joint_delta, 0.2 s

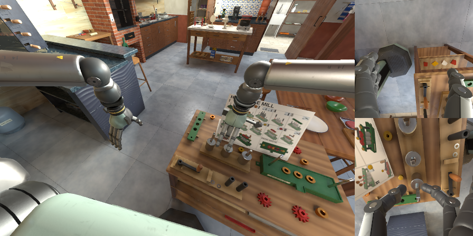R joints 116 28 -117 102 -71 19 0, 532 -149 209, 0 0 -100, -95 32 0, 27, tips 0 -23 145, 23 102 130, 0 22 147, -23 102 130. L joints 139 59 -137 129 -73 16 -47, 414 315 222, 0 -1 -100, 94 -35 1, 126, tips 0 76 145, 23 -74 147, 0 -74 147, -23 -74 147. Torso joints 750. Base. Camera 134 18 678, 68 15 -72, 22 -98 0

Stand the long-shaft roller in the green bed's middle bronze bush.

R487442519465506508483501t500499500i500500500m500500500r500501499 L500500500501500501501500 B500500500
